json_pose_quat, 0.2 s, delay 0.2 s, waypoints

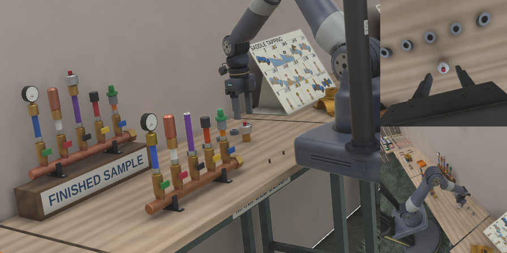R 536 0 95, 0 0 -100, 25 -97 0, 60. Base. Camera -971 1297 562, 79 -57 -24, -60 -79 -13
{"arm": {"position": [0.536, 0.000, 0.095], "rotation": [0.001, 0.992, 0.127, 0.000], "gripper": 0.060}, "base": [0.000, 0.000, 0.000]}

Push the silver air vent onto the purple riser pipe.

{"arm": {"position": [0.535, 0.001, 0.073]}}
